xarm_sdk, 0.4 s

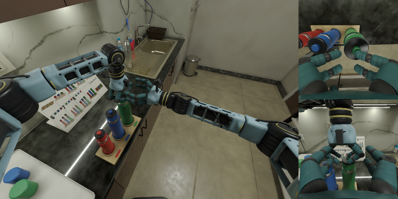R 538 59 1174, 42 91 0, 91 -42 0, 82, tips 19 -49 131, 19 49 131, -19 48 131, -19 -49 131. L 546 117 1113, 1 0 -100, 90 -44 0, 24, tips 19 20 107, 19 -21 109, -19 -21 109, -19 21 109. Base. Camera 133 -3 1545, 68 -2 -74, -3 -100 0
right.set_servo_cartesian([537.8, 58.6, 1174.4, -8.1, -89.8, -106.8])
right.set_gripper_position(624)
right.move_thumb(18.7, -49.2, 130.8)
right.move_index(18.6, 48.9, 131.2)
right.move_middle(-18.6, 48.5, 131.2)
right.move_ring(-18.6, -48.6, 131.4)
left.set_servo_cartesian([545.6, 117.3, 1112.6, 179.8, -0.3, 64.0])
left.set_gripper_position(186)
left.move_thumb(19.0, 19.5, 107.4)
left.move_index(18.6, -21.1, 109.5)
left.move_middle(-18.6, -20.9, 109.0)
left.move_ring(-18.6, 20.9, 109.3)
base.move(0.0, 0.0, 0.0)

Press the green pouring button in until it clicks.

right.set_servo_cartesian([538.4, 58.8, 1174.3, -16.9, -89.9, -98.0])
right.set_gripper_position(623)
right.move_thumb(18.7, -49.0, 130.8)
right.move_index(18.6, 49.8, 131.0)
right.move_middle(-18.6, 48.6, 131.2)
right.move_ring(-18.6, -48.9, 131.3)
left.set_servo_cartesian([545.4, 117.2, 1120.1, 180.1, 0.0, 64.0])
left.set_gripper_position(262)
left.move_thumb(18.9, 28.0, 111.8)
left.move_index(18.6, -23.1, 109.5)
left.move_middle(-18.6, -22.9, 109.0)
left.move_ring(-18.6, 22.9, 109.3)
